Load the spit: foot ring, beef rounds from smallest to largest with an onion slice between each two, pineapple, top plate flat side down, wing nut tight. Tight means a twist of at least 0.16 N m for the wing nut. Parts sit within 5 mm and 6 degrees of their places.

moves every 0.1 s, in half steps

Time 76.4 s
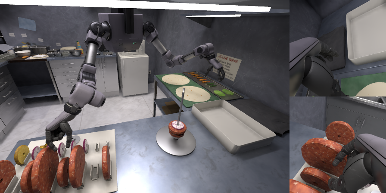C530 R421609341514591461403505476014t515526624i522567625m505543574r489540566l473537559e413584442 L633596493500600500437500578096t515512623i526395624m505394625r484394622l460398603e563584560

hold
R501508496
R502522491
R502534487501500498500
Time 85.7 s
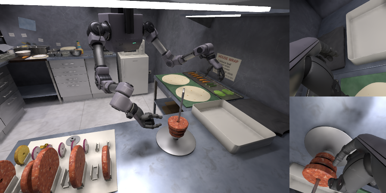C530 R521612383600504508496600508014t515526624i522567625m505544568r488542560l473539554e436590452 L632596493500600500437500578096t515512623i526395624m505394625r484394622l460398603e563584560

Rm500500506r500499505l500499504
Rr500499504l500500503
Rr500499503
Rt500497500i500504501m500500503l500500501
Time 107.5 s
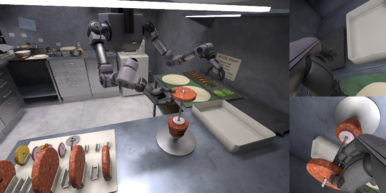C530 R534576384599486507514599499014t515533624i522562625m505562626r488543556l472540551e445585449 L632596493500600500437500578096t515512623i526395624m505394625r484394622l460398603e563584560

R500588500
R500598500
R500596500500500503500
R500584500499500512500
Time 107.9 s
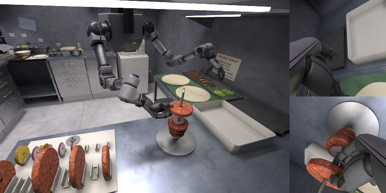C530 R534596384599487508513599499014t515533624i522562625m505562625r488543556l472540551e443589453 L632597493500600500437500578096t515512623i526395624m505394625r484394622l460398603e563584560

R500564500497500520500t504526490i499486495m500486494
R500540500499502519500t501509497i500495498m500495498
R501518498500502510500t500499500i500501500m500501500
hold
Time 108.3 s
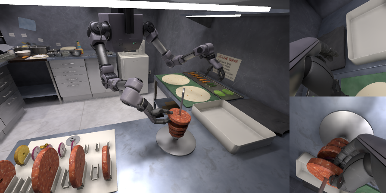C530 R534604384600498507502600498018t515531624i522564625m505564626r488543556l472540551e446589454 L632596493500600500437500578096t515512623i526395624m505394625r484394622l460398603e563584560

Ri500501500
Rt500500499m500501500
Rt500498500i500503500m500502500
Rt500495500i500505500m500504500r500499503l500499502
R500500500m500504499r500499505l501498505
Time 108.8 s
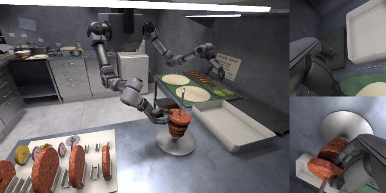C530 R534604384600498507502600498022t515529624i522567625m505565626r488542556l472540551e446588454 L632596493500600500437500578096t515512623i526395624m505394625r484394622l460398603e563584560

R494504501t500497500i500502500m500504499r500499505l501498506
R486508499i500499500m500504500r500499506l500499505
R474512498i500498500r500499505l500500504
R464512498r500499504
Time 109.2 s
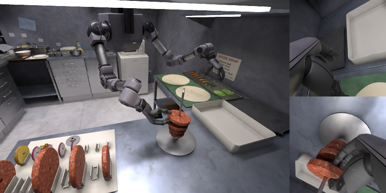C530 R531605383600498507502600499028t515526624i522569625m505569625r489541564l473538558e444589454 L633596493500600500437500578096t515512623i526395624m505394625r484394622l460398603e563584560

R451502496
R439490495499500502500t500501500i500499500m500499500r500500501
R429488492493500512500m500499500r500500501
R424492491489502522500t501510498i500496499m500496499r500500499l500500499
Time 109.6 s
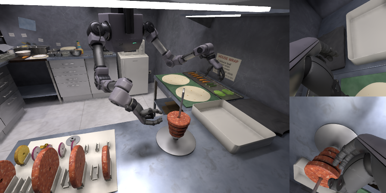C530 R519604383600502507498600497027t515526624i522568625m505569625r489540566l473538559e433592454 L632596493500600500437500578096t515512623i526395624m505394625r484394622l460398603e563584560

R426500490487502528500t500501500i500499500m500499500r500500501l500499500
R424506491485502534500t500501500i500497500m500496500
R427508491485502534500t500504499i500498499m500497499r500499500
R429508492485504534500t501518495i499491498m500491497r500500497l500500498
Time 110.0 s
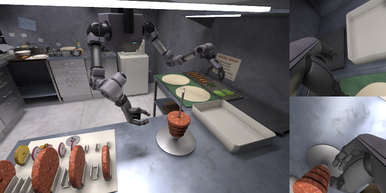C530 R503606381597524504476596487020t515530624i522565625m505566625r489540566l473537559e426593454 L633596493500600500437500578096t515512623i526395624m505394625r484394622l460398603e563584560

R427510491484506535500t500500501i500499501m500499501r500499500l500501500
R430510491485506534500t500501500i500500501m500499500r500501500
R430510491487506535500t499490503i500503501m500502502r500500502
R427508491486506537500l500500501
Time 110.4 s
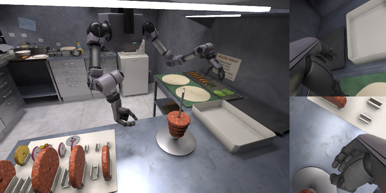C530 R487608379588548496453585478013t515535623i522562625m505563624r489540565l473538559e421594455 L633596493500600500437500578096t515512623i526395624m505394625r484394622l460398603e563584560

R429510492487508535500
R430512493488510536500
R429512492488510536500
R430510493488510536500
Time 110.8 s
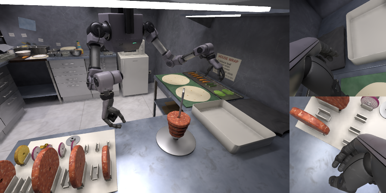C530 R472611377572567486431568475018t515531624i522563625m505564625r489540566l473538560e419595457 L633596493500600500437500578096t515512623i526395624m505394625r484394622l460398603e563584560

R430512493488510536500
R430512493488510536500
R433514493490510534500
R432514492488512536500
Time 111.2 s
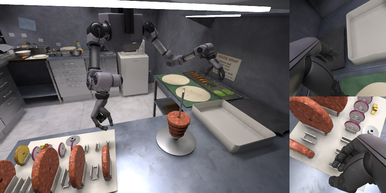C530 R456614375552582475415547476018t515530624i522563625m505563625r489540566l473538560e418596460 L633596493500600500437500578096t515512623i526395624m505394625r484394622l460398603e563584560

R432514492488512536500
R432514492491510536500
R429514492491510536500
R427514491490508537500
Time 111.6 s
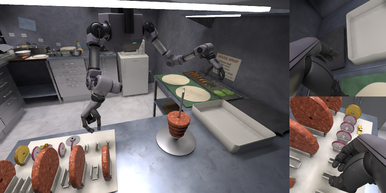C530 R440617373527590466404522480018t515530624i522563625m505563625r489540566l473538560e416598462 L633596493500600500437500578096t515512623i526395624m505394625r484394622l460398603e563584560

R430516493490508537500
R432516492490506537500
R430514491490506537500
R432514492491506536500
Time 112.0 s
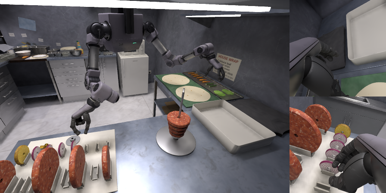C530 R424620371501591459401494484018t515530624i522563625m505563625r489540566l473538560e412598465 L633596493500600500437500578096t515512623i526395624m505394625r484394622l460398603e563584560

R445512494493506530500
R459510495495504521500
R480506497497502510500
R494502498
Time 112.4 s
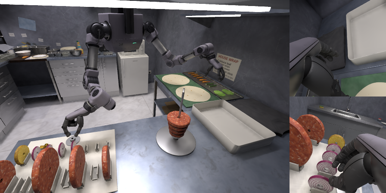C530 R415622370486589456403478487018t515530624i522563625m505563625r489540566l473538560e409598465 L632596493500600500437500578096t515512623i526395624m505394625r484394622l460398603e563584560

hold
hold
R503518492
R503536485
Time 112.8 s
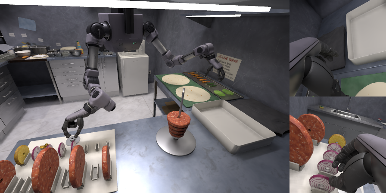C530 R415625368485589456403478487018t515530624i522563625m505563625r489540566l473538560e409598465 L632597493500600500437500578096t515512623i526395624m505394625r484394622l460398603e563584560

R504546481500502500500
R505542484t500503500i500499500m500498500
R504528488t500506500i500496500m500495500
R502514494i500496500m500495500
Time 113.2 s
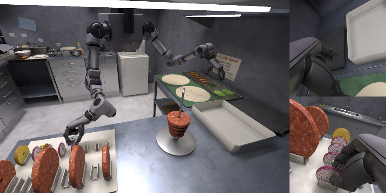C530 R416632365485589456403478488011t515534625i522561625m505560626r489540566l473538560e413598464 L633596493500600500437500578096t515512623i526395624m505394625r484394622l460398603e563584560

R500506497t500505500i500495500m500494500
Rt500505500i500495500m500494500
Rt500503500i500495500m500494500
Ri500499500m500498499
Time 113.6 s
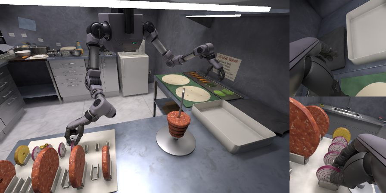C530 R416632365485588456403478488005t515536625i521557626m505556627r489540566l473538560e414598463 L632596493500600500437500578096t515512623i526395624m505394625r484394622l460398603e563584560

Rt501508497i500498498m500497497r500500499l500500499
R500500500t502514495i500496498m500495496r500500497l500500497
R500496500t502515494i499493497m500492496
R500484500r500500497
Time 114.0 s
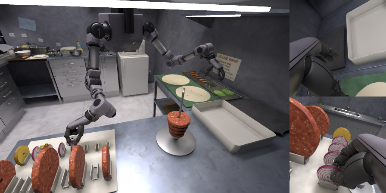C530 R416632365485589456403478488003t515539624i521557625m505556625r489540564l473538557e414598463 L633596493500600500437500578096t515512623i526395624m505394625r484394622l460398603e563584560

R499468502r500500497l500500498
R496442512r500500497l500500498
R497420525r500500497l500500498
R508416523500498493500r500501497l500500498
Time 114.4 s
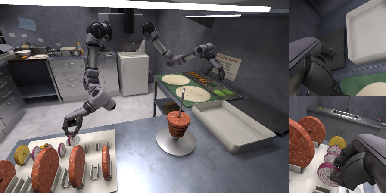C530 R415619368486589456403478488003t515538624i521557625m505556625r489540560l473538555e410598464 L632596493500600500437500578096t515512623i526395624m505394625r484394622l460398603e563584560

R528424513501498486500
R553438492503498475500r500501497l500501498
R575450476504498468500
R588456468504496464500
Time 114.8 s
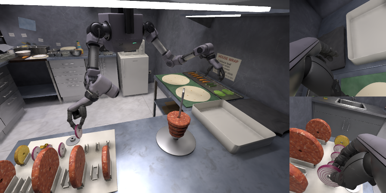C530 R428606366504590457401497486003t515538624i521557625m505556625r488541557l473539553e414595458 L633596493500600500437500578096t515512623i526395624m505394625r484394622l460398603e563584560

R590460469504496461500r500501499l500501498
R590460472505494459500
R588460475506494462500
R590458479506494462500
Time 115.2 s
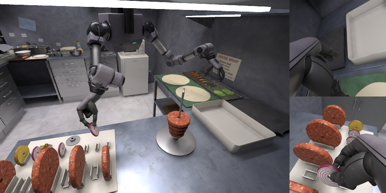C530 R448598361531587461405526483003t515538624i521557625m505556625r488542556l472540551e426590450 L632596493500600500437500578096t515512623i526395624m505394625r484394622l460398603e563584560

R590460482507494463500
R589460486510494463500
R590460492510492463500
R591460498510492463500
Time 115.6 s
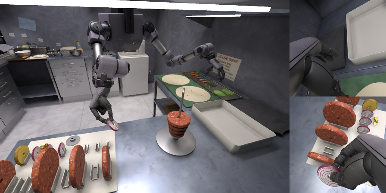C530 R468589358555578468416551481003t515538624i521557625m505556625r488542556l472540551e436584443 L632596493500600500437500578096t515512623i526395624m505394625r484394622l460398603e563584560

R592460503511492461500
R590460509512492464500
R591460515512490464500
R591460522514490463500
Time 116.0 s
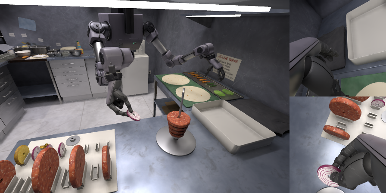C530 R489580361575563478434573482003t515538624i521557625m505556625r488542556l472540551e443578440 L633596493500600500437500578096t515512623i526395624m505394625r484394622l460398603e563584560

R590460526514488463500
R589460531515488466500
R590462536515488466500
R589464541517488467500
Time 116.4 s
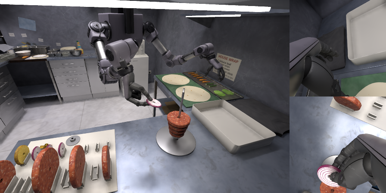C530 R508571369589544491455588486003t515538624i521557625m505556625r488542556l472540551e449574439 L633596493500600500437500578096t515512623i526395624m505394625r484394622l460398603e563584560

R588462545517488467500
R586462546517488467500
R586464548518488469500
R586470546516490472500t500513495m500494497r500501500l500501500
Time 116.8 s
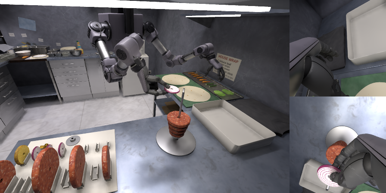C530 R527562379597523503477597495003t515538624i521557625m505556625r488542556l472540551e456572441 L632596493500600500437500578096t515512623i526395624m505394625r484394622l460398603e563584560

R584480542513492475500
R566494529508494486500
R545504516
R522506507
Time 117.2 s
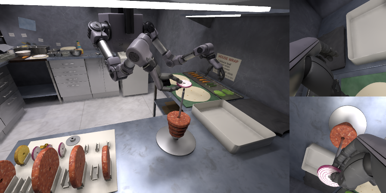C530 R540561384599515507485599499003t514538624i521557625m505556625r488543556l472540551e463571444 L633596493500600500437500578096t515512623i526395624m505394625r484394622l460398603e563584560

hold
R500502500
hold
R500502500498500499500
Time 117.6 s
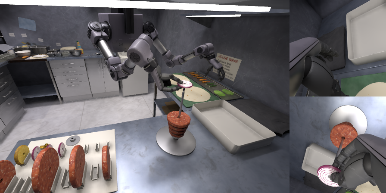C530 R540561384599515507485599499003t514538624i521557625m505556625r488543556l472540551e463571445 L633596493500600500437500578096t515512623i526395624m505394625r484394622l460398603e563584560

R500512500493500500500
R498526499488500503500
R500538500490500503500
R500548500494500501500
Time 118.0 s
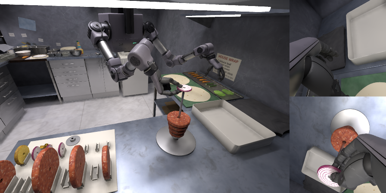C530 R540567384598516506484598492003t514538624i521557625m505556625r488543556l472540551e463573447 L633596493500600500437500578096t515512623i526395624m505394625r484394622l460398603e563584560

R498566499499496502500
R500582497499492502500
R501590496499490502500
R501594496499490504500
